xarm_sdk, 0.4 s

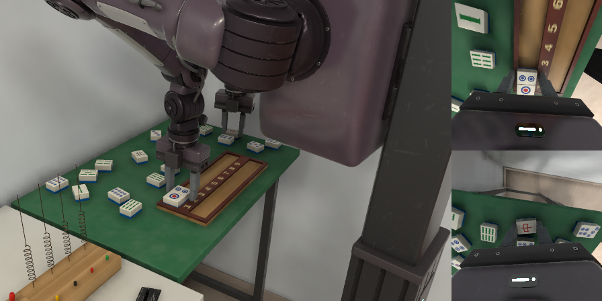R 491 -323 21, 0 0 -100, -92 -39 0, 39. L 359 38 28, 0 0 -100, -98 -18 0, 52. Base. Camera -237 686 568, 53 -72 -44, -78 -62 6
right.set_servo_cartesian([490.6, -322.7, 21.2, -179.9, 0.3, -66.8])
right.set_gripper_position(300)
left.set_servo_cartesian([359.4, 37.8, 28.1, -179.9, 0.2, -79.8])
left.set_gripper_position(401)
base.move(0.0, 0.0, 0.0)

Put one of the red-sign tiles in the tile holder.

right.set_servo_cartesian([485.8, -316.9, 55.0, -179.9, 0.3, -67.3])
right.set_gripper_position(231)
left.set_servo_cartesian([364.4, 34.4, 54.1, -180.0, 0.3, -80.4])
base.move(-0.2, 0.0, 0.0)
